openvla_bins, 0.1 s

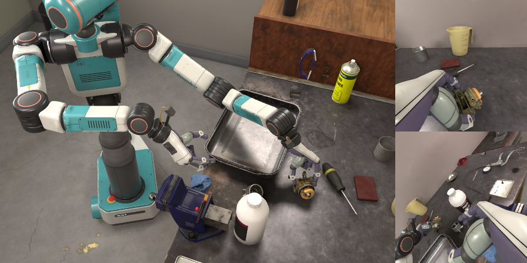R 28 54 1211, 82 -3 58, 21 95 -24, 62, tips 15 9 122, 24 86 123, 6 86 123, -9 32 78, -18 32 70. L 353 165 1338, -9 96 27, -99 -6 -12, 50, tips 16 -13 122, 23 -80 123, 6 -75 123, -8 -29 64, -17 -31 56. Camera 1174, -1 -66 -75

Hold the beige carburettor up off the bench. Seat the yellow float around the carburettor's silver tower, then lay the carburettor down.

128 128 128 128 128 128 170 128 128 128 128 128 128 128 128 128 128 128 128 128 128 128 129 129 130 130 125 126 95 128 128 128 128 128 128 129 127 128 128 128 128 128 128 128
